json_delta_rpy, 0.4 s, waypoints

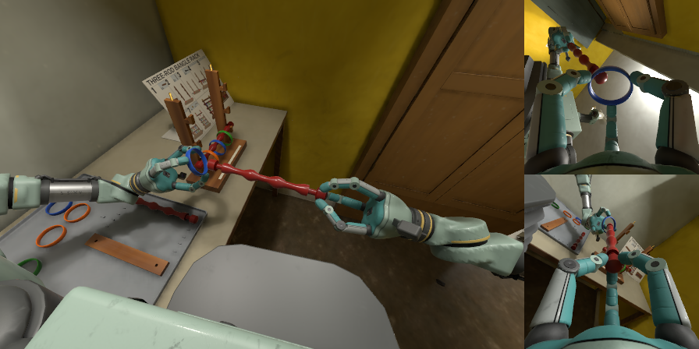R 343 -59 237, 14 99 5, 95 -15 26, 19, tips 0 -14 146, 16 10 146, -16 10 146. L 383 243 234, 23 -88 41, 94 31 14, 63, tips 0 38 146, 35 -20 146, -34 -20 146. Base. Head 12 48. Camera 101 17 551, 65 14 -75, 21 -98 0

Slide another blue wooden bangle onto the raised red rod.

{"right": {"position": {"x": 0.3, "y": -0.3, "z": 0.0}, "rotation": {"roll": 0.2, "pitch": -0.1, "yaw": 0.0}, "grip": 0.03, "thumb": {"thumb_x": 0.0, "thumb_y": 20.0, "thumb_z": -11.0}, "index": {"index_x": -31.9, "index_y": -14.3, "index_z": -23.0}, "middle": {"middle_x": 31.0, "middle_y": -15.1, "middle_z": -22.0}}, "left": {"position": {"x": -18.9, "y": -141.7, "z": -3.2}, "rotation": {"roll": 0.5, "pitch": 0.0, "yaw": 0.0}, "grip": 0.34, "thumb": {"thumb_x": 0.0, "thumb_y": -8.0, "thumb_z": -2.2}, "index": {"index_x": -11.3, "index_y": 6.6, "index_z": -2.8}, "middle": {"middle_x": 11.1, "middle_y": 6.2, "middle_z": -2.7}}, "base": {"forward": 0.0, "left": -0.1, "turn_left": 0.0}, "head": {"pan": -0.1, "tilt": 0.0}}
